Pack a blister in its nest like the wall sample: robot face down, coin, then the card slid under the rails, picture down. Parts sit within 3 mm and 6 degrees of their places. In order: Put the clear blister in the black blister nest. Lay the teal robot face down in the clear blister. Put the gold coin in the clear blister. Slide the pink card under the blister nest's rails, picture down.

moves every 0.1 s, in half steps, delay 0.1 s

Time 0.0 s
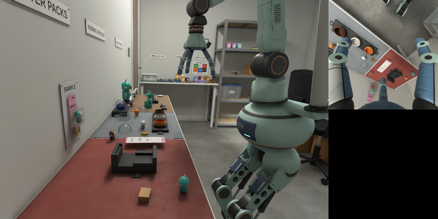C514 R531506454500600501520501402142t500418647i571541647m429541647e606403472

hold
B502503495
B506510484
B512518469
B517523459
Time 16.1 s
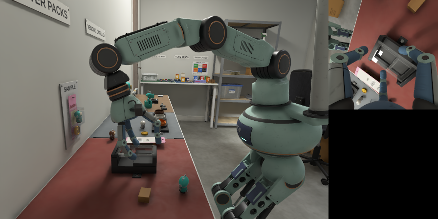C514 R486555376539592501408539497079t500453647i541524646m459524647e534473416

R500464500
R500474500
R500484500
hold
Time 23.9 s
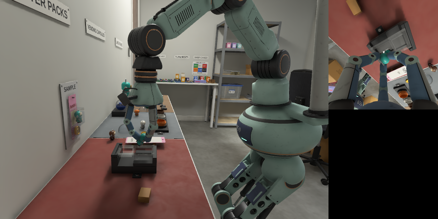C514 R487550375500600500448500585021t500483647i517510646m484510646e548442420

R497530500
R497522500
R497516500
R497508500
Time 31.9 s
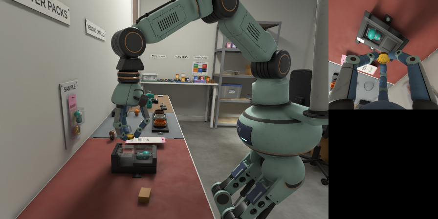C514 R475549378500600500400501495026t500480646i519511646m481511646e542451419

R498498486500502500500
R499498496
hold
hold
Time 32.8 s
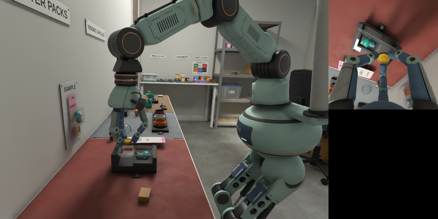C514 R475553375500600500400500495026t500480646i519511646m481511646e541454418

R500518500
R500512500
R500508500
hold
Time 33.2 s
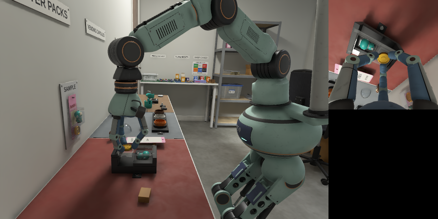C514 R475556375500600500400500495026t500480646i519511646m481511646e541456418

R500500500
hold
Ri498499499m502498499
Rt500501500i499499500m501499500
Rt500499500i501501500m499501500
Rt500497500i502501500m498502500
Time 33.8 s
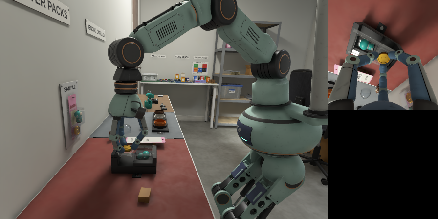C514 R475556375500600500400500495028t500479646i519511646m481511646e541456418

Ri502501500
Rt500498500
Rt500498500
R500492500m499500500
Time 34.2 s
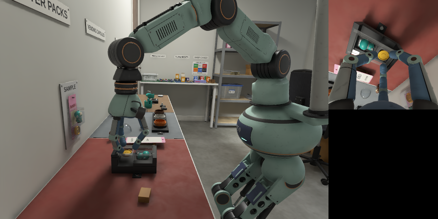C514 R475556375500600500400500495032t500476646i521512646m479512646e541456418

R500480500
R502466499
R502456499i501501500
R500460500
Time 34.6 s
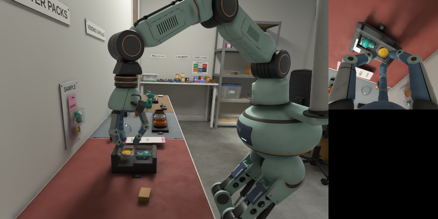C514 R475550375500600500400500495034t500475646i521512646m478512646e542452418

R500474500
R500486500
hold
hold
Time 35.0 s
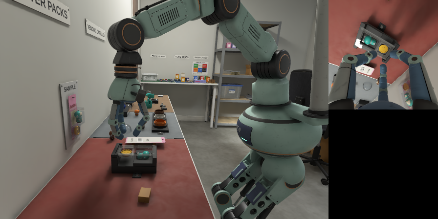C514 R475546375500600500400500495034t500475646i522513646m478512646e543451419

hold
R512508526502498493500t500487500i510506500m489507500
R525514556501498486500t500481500i516509500m484510500
R534518582501498480500t500484500
R542522596503496476500
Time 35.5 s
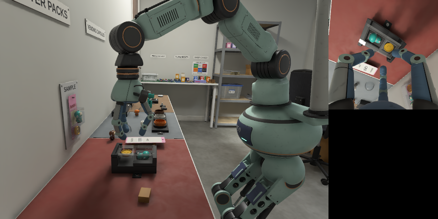C514 R478548382506600500400506494061t500461646i533519647m467519647e542448424

R547524602503496473500
R543522598503496473500
R537520585503498476500m499500500
R529516567503498482500
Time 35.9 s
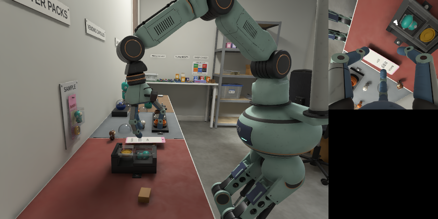C514 R489553404525597502404525492072t500456646i538522647m462522646e540445433

R521510545502498487500
R514506528501500492500
R505504512
R501502504
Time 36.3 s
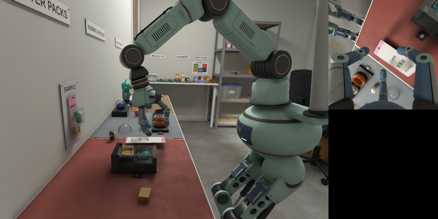C514 R493555413533594503406533492072t500456646i538522647m462522646e539445436

hold
hold
hold
R499520498
R499540498502498499500
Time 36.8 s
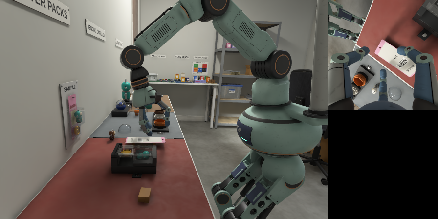C514 R493555413533594503406533492072t500456646i538522647m462522646e539445436

R502548499
R502546499
R500534500
R500520500
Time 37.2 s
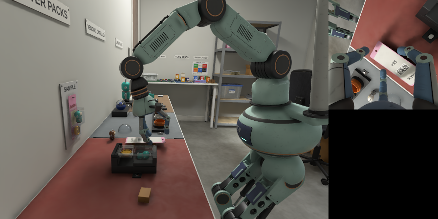C514 R493565413534594504406534491072t500456646i538522647m462522646e536452434

R500510500
hold
hold
hold
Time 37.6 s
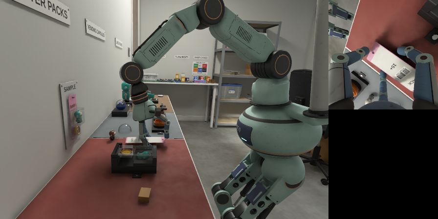C514 R493567413534594504406534491072t500456646i538522647m462522646e535452434

R500498500498500501500t500505500i496498500m504498500
hold
Rt500505500i496498500m504498500
Rt500501500i499499500m501499500
Rt500502500i497498500m503498500
